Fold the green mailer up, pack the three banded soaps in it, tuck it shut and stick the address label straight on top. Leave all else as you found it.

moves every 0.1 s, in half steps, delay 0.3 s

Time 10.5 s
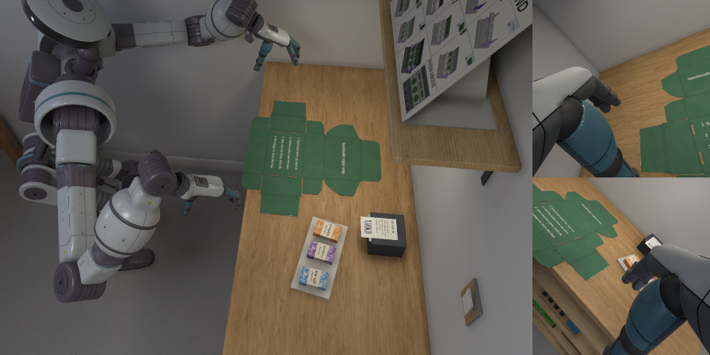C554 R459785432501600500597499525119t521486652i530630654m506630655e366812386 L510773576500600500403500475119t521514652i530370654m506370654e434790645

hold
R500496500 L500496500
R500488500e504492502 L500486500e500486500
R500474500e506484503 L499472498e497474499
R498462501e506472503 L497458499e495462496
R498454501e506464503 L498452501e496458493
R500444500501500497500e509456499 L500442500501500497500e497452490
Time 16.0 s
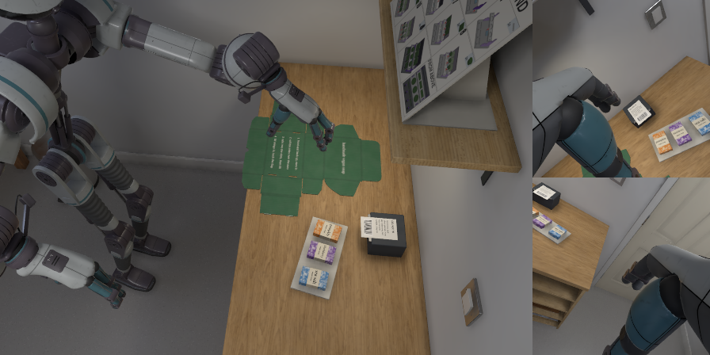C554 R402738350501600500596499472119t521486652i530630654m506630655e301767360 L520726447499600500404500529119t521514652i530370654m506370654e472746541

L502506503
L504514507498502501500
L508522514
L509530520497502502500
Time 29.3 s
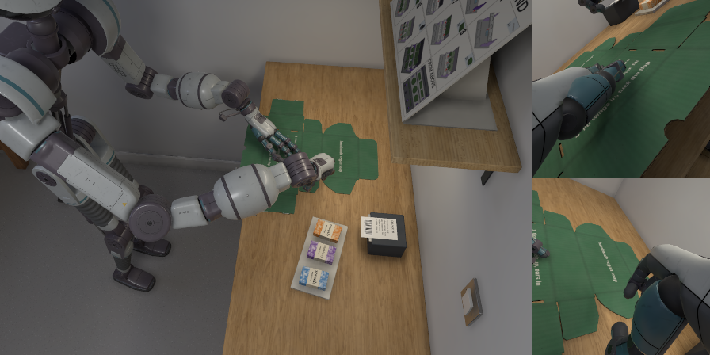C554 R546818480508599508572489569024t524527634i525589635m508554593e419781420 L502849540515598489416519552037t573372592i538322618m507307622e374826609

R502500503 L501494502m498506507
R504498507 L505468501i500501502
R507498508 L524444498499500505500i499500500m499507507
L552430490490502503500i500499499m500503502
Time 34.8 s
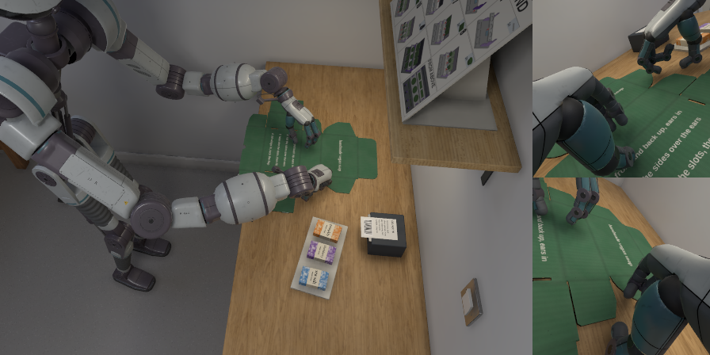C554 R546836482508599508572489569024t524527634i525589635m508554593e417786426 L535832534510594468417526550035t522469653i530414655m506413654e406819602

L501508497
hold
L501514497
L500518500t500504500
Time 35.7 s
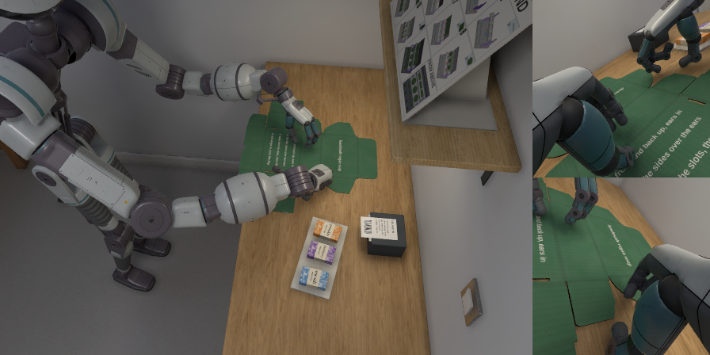C554 R546835482508599508572489569024t524527634i525589635m508554593e418786426 L535832535510594468418526550034t522468653i530414655m506413654e406819602

R502506499 L501520497t498507502
R502510499500502500500 L501524497
R504514500
R504514500 Lt498508501
R504514500
R504514500 Lt498510501
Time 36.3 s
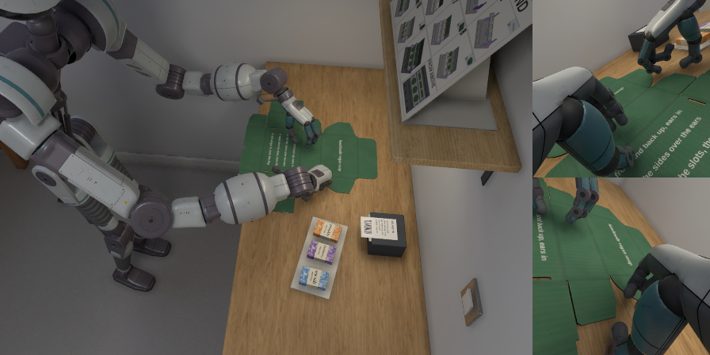C554 R546836482508599508572489568024t524527634i525589635m508554593e417786426 L535832535510594468417526550034t522468653i530414655m506413654e406819602

R504504500
Lt498510502
hold
Lt498511502
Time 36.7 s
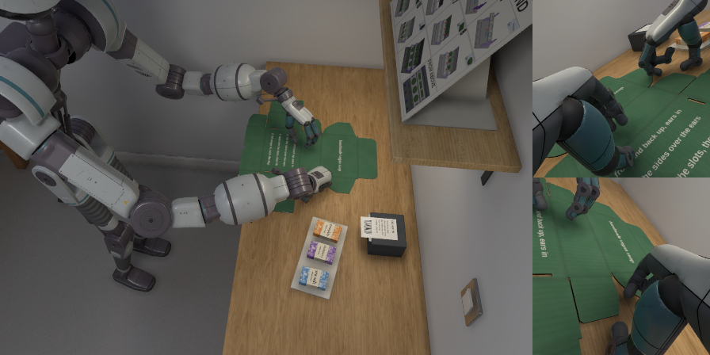C554 R546838482508599508573489568024t524527633i525589635m508554593e417787427 L535832534510594469417525550034t522468653i530414655m506413654e406819602

hold
Lt498512502
hold
R505502501t501499500 Lt498512502
R506502506502500499500 Lt498513501
R507502512
R507502512 L502528499
R507502512
R505502513 Lt498513502
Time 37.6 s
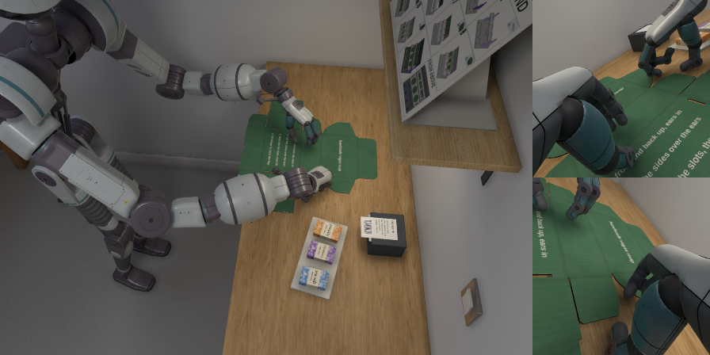C554 R546838483508599508573489568024t524527633i525589635m508554593e417787427 L535832534510594469417525550035t521469653i530414655m506413654e406819602

R505502513t499500500 L501526497
R504504500
R503504498 Lt498513501
Rt501501500 Lt498513501
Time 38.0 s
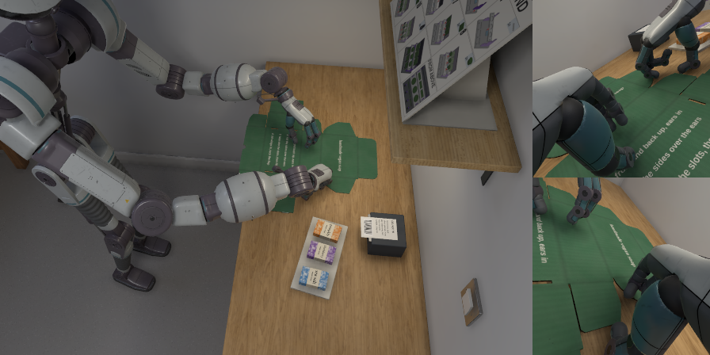C554 R547838485508599508572488568025t524526633i525589635m508554593e418787428 L535832534510594469417525550035t522469653i530414655m506413654e406819602

hold
hold
Lt497514502
hold
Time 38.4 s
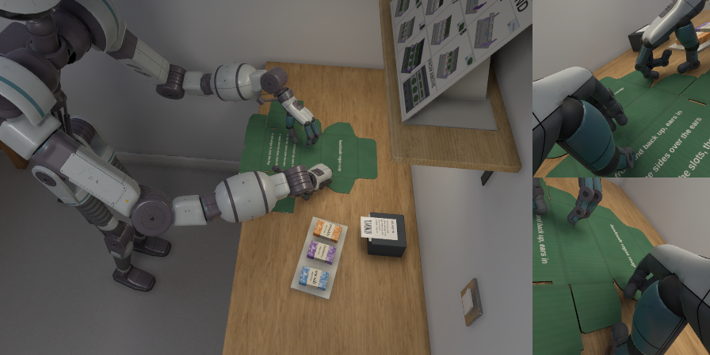C554 R547838485508599508572488568024t524527633i525589635m508554593e418787428 L535832534510594469417525550036t522470653i530414655m506413654e406819602

R505500504500498500500
R505496509498498501500
R505486513
R505476516t501502500
R506466522
R508460530t502503499
R508462534 Lt499513501
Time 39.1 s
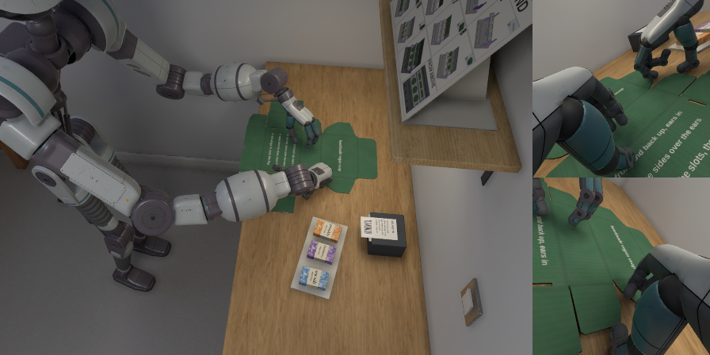C554 R547837485508599508572489569026t523526634i525589635m508554593e418786429 L535832534510594469417525550036t521470654i530414655m506413654e407819602

R506476531t504504498
R503498510
R501522481 Lt500513501
R499542463t504503500 Lt500513501
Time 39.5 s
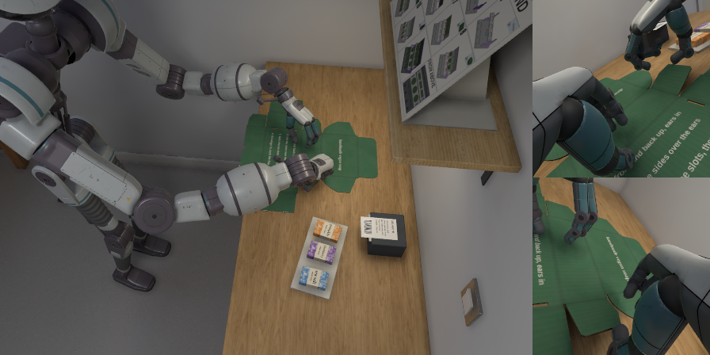C554 R548828489508599508572489569026t522525634i525589635m508554593e420784429 L535832534510594469417525550037t520471654i530414655m506413654e407819602

R499550463
R500546477t502501500
R500540488t499498501
R503526501t498498501
